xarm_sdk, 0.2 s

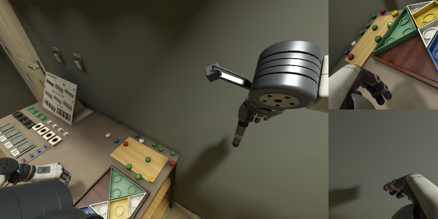R 469 5 467, 0 0 -100, 100 -9 0, 96, tips 15 -12 123, 21 106 124, 4 106 125, -13 107 122, -28 104 102. L 144 597 78, 3 -2 -100, -87 49 -4, 15, tips 15 -32 124, 24 -62 125, 7 -61 125, -10 -40 66, -22 -39 60. Base. Camera 124 44 751, 67 40 -62, 51 -86 0
right.set_servo_cartesian([468.9, 4.9, 467.2, -179.9, 0.0, 85.0])
right.set_gripper_position(850)
right.move_thumb(14.9, -12.0, 123.1)
right.move_index(21.1, 105.6, 124.2)
right.move_middle(3.9, 106.3, 125.3)
right.move_ring(-12.5, 106.7, 121.6)
right.move_little(-28.1, 104.4, 102.2)
left.set_servo_cartesian([144.3, 597.1, 78.3, -177.9, 0.1, -119.4])
left.set_gripper_position(130)
left.move_thumb(15.2, -32.0, 124.0)
left.move_index(23.9, -62.0, 125.3)
left.move_middle(6.7, -61.4, 125.2)
left.move_ring(-9.9, -40.4, 65.9)
left.move_little(-21.6, -38.8, 59.9)
base.move(0.0, 0.0, 0.0)

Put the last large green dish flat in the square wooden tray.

right.set_servo_cartesian([468.9, 4.8, 467.3, -179.9, 0.0, 85.0])
left.set_servo_cartesian([124.3, 651.6, 74.1, -179.0, 0.1, -109.6])
left.set_gripper_position(132)
left.move_thumb(14.8, -31.3, 124.1)
left.move_index(24.3, -62.4, 125.5)
left.move_middle(6.2, -61.5, 125.2)
left.move_ring(-9.9, -40.4, 65.6)
left.move_little(-21.4, -38.9, 59.5)
base.move(-0.1, 0.0, 0.0)
